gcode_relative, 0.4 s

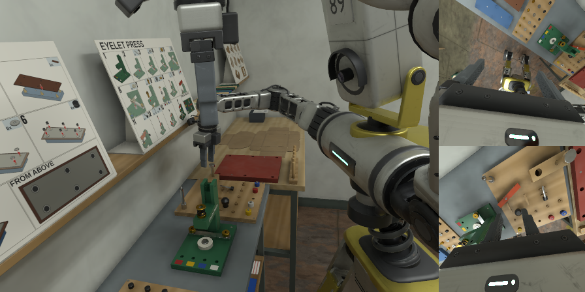R 409 -399 1024, 9 -4 -99, -52 -85 -1, 40. L 376 147 1347, 0 0 -100, 0 -100 0, 110. Base. Camera 370 530 1429, -1 -94 -35, -100 4 -8

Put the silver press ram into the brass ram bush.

T1 G91 G1 X-8.0 Y-90.4 Z-30.2 A-0.8 B-1.2 C0.5 S40.0
